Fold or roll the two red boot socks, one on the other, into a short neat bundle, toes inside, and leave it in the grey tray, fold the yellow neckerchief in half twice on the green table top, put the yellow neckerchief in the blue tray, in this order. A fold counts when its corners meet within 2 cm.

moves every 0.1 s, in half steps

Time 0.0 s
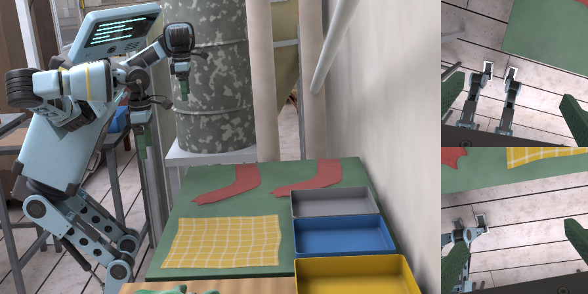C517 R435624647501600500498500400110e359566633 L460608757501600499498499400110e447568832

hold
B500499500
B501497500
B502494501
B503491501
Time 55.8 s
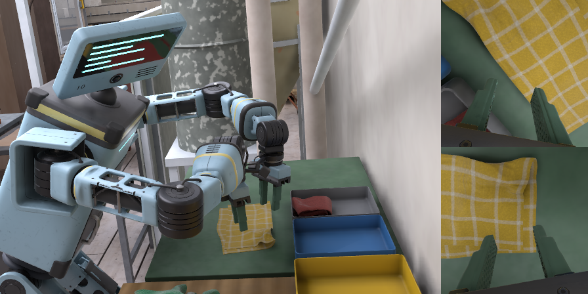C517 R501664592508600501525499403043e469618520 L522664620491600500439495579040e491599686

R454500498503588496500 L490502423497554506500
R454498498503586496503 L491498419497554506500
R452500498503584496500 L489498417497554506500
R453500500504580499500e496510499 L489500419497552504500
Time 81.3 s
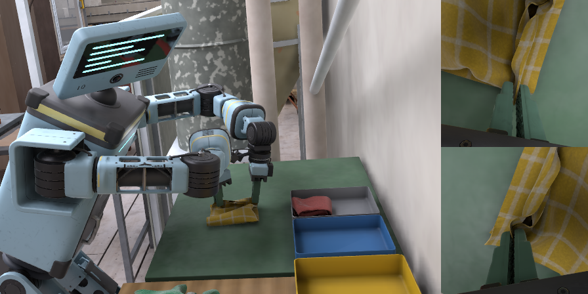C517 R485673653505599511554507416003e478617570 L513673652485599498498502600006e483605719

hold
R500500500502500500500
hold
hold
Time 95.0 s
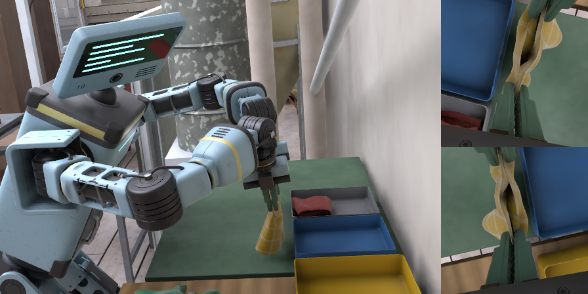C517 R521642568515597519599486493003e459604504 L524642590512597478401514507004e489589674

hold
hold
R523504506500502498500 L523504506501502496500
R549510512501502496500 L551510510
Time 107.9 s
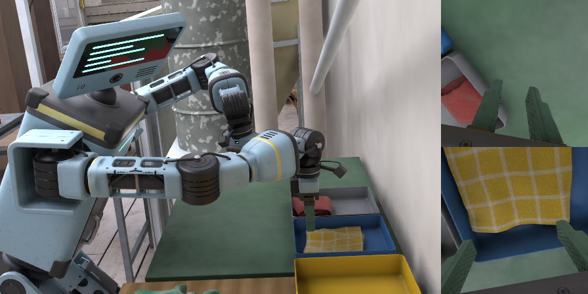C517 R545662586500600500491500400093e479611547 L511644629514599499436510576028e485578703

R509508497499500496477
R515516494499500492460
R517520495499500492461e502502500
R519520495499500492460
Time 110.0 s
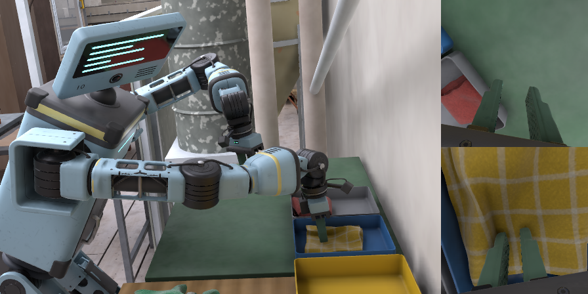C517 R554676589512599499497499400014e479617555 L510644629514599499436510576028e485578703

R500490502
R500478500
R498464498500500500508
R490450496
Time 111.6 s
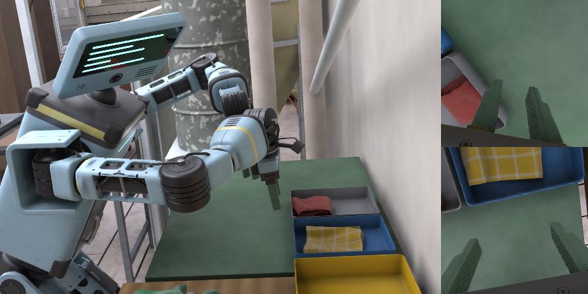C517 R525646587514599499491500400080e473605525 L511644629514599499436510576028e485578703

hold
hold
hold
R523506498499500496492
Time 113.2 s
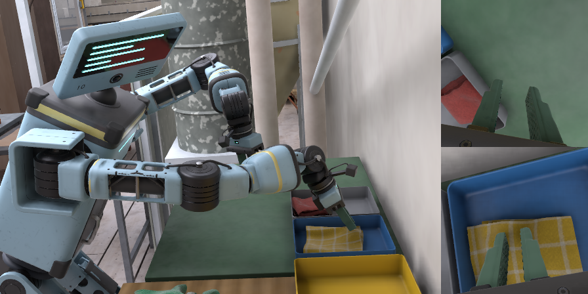C517 R574668583551586495491500400016e478615547 L511644629514599499436510576028e485578703

R523550498499500494500
R510542500501500496500
R504532501500498498497
R503516505
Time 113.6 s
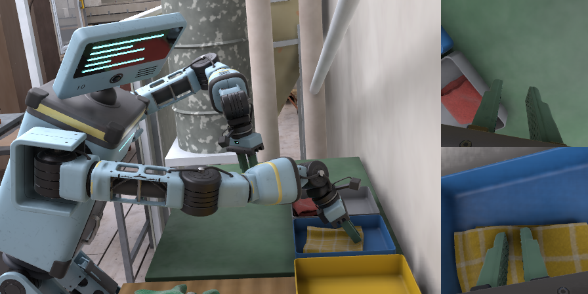C517 R576675583553585496492500400013e478620552 L511644629514599499436510576028e485578703

R503506509496496499500
R502506512496494499500
R502506512496492499500
R502506512496492499500
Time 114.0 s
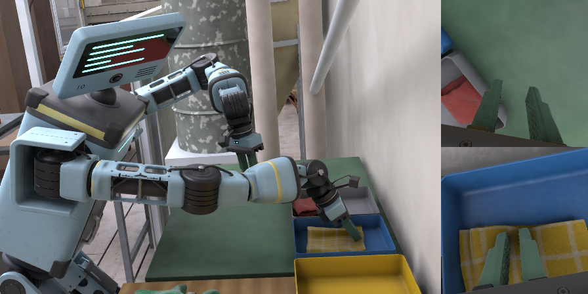C517 R577675585554584495497497400013e478620554 L510644629514599499436510576028e485578703

R502506512496494499500
R502506511
hold
hold
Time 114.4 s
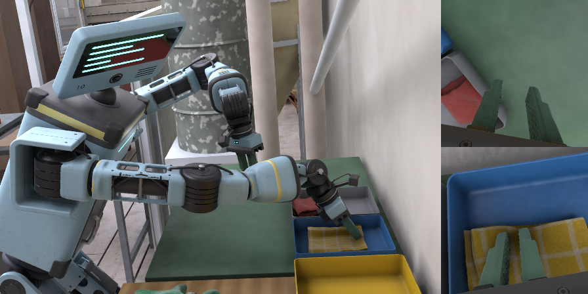C517 R577675587555584495499495400012e478620556 L510644629514599499436510576028e485578703

hold
R500500500
R500492500
R500480502
R498468502500500500508
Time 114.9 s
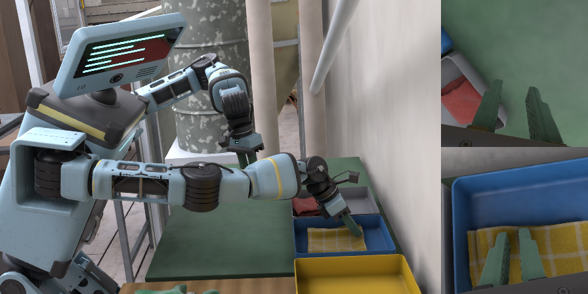C517 R577672587554584495499495400015e478619556 L511644629514599499436510576028e485578703

R490458498500500502500e504472478
R480448497501500506516
R462444496502502512500
R444442497503504517521
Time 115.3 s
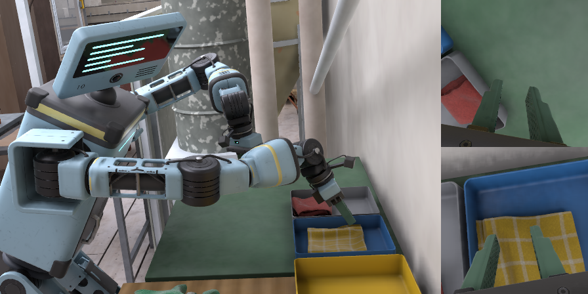C517 R571661587549587496498496400043e479613549 L511644629514599499436510576028e485578703

R432444497503504519500
R423452497505504521521
R415464500505504521500e490478450
R409474501502504523519e487484453
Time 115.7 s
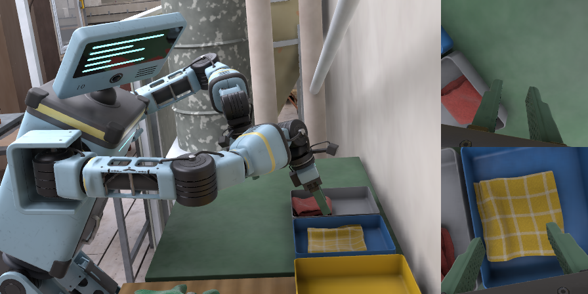C517 R554652586536593497495499400079e477608537 L511644629514599499436510576028e485578703

R407480501502504523500e488490460
R406482503502504523516e488494464
R413484502503502521500e491496470
R423488501503502519508e492494474
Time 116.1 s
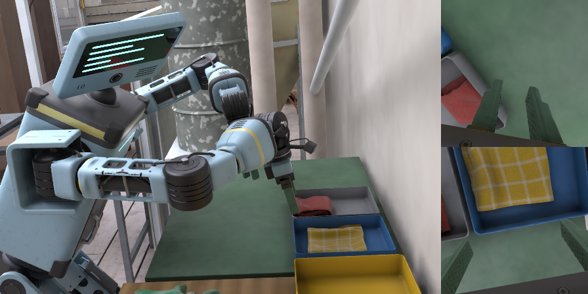C517 R534648586522598498493499400108e474606529 L511644629514599499436510576028e485578703

R435490501501504516500
R449490502502502514500
R471494503
R492500501
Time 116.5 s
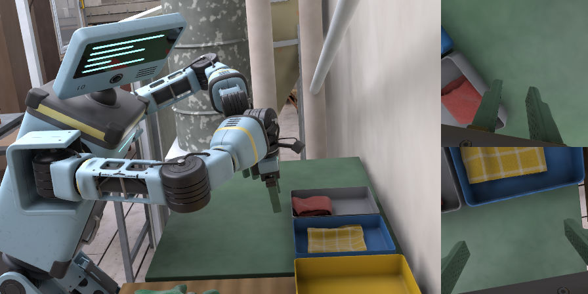C517 R525646587514599499492500400110e473605525 L511644629514599499436510576028e485579703

hold
hold
hold
hold
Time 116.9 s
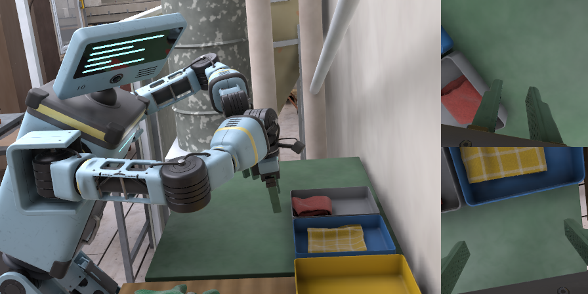C517 R525646587514599499492500400110e473606525 L511644629514599499436510576028e485579703

hold
hold
hold
hold
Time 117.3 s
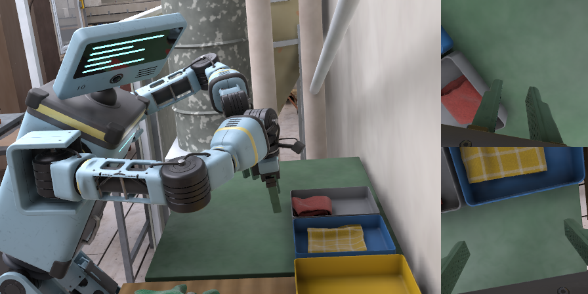C517 R525646587514599499492500400110e473606526 L511644629514599499436510576028e485579703

hold
hold
hold
hold
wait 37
done
